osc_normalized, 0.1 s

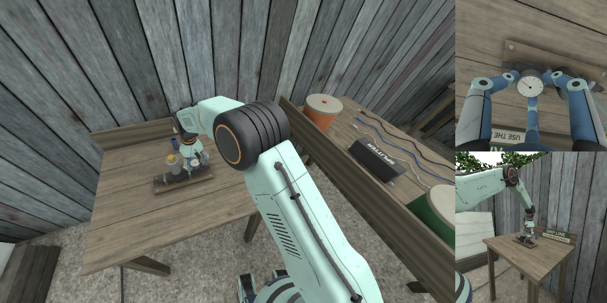R 515 306 95, 0 0 -100, 0 100 0, 43, tips 0 -31 147, 23 16 146, -25 17 147. Base. Camera 50 202 700, 65 -7 -76, -10 -99 0

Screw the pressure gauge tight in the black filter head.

[-0.005, 0.000, 0.060, 0.000, 0.000, 0.000, 0.29, 0.000, -0.010, 0.002, 0.011, 0.009, 0.002, -0.008, 0.010, 0.002, 0.000, 0.000, 0.000]
